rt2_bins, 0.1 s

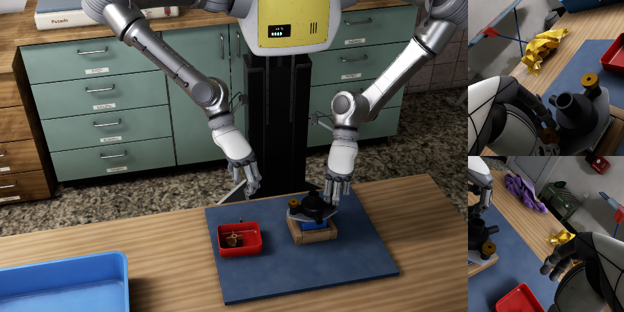R 591 -229 199, 0 0 -100, 92 39 0, 59, tips 12 13 134, 26 88 135, 7 89 135, -11 43 71. L 600 4 127, 0 0 -100, -93 37 0, 17, tips 16 -34 133, 26 -68 135, 6 -67 134, -11 -43 69. Base. Camera 1642 -366 1061, -80 9 -59, 13 99 -3

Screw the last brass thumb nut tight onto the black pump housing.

0 128 128 128 128 128 128 109 128 128 128 128 128 128 128 128 128 128 128 128 128 128 128 129 128 125 251 128 128 128 128 129 128 128 128 128 128 128 127 128 128 128
